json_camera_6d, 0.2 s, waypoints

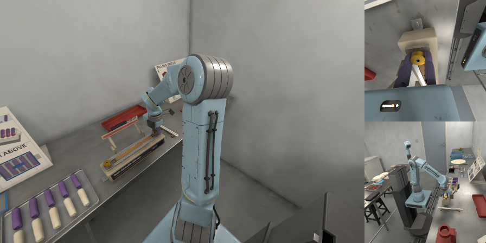R -127 54 686, 0 78 62, 78 39 -49, 26. Base. Camera 550, 0 -78 -62
{"arm": {"position": [-0.127, 0.054, 0.686], "rotation": [0.631, -0.483, 0.607, 0.776, 0.392, -0.494], "gripper": 0.026}, "base": [0.000, 0.000, 0.000]}

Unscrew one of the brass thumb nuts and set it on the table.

{"arm": {"position": [-0.125, 0.054, 0.689], "rotation": [0.463, -0.551, 0.694, 0.886, 0.289, -0.363], "gripper": 0.036}, "base": [0.000, 0.001, 0.000]}
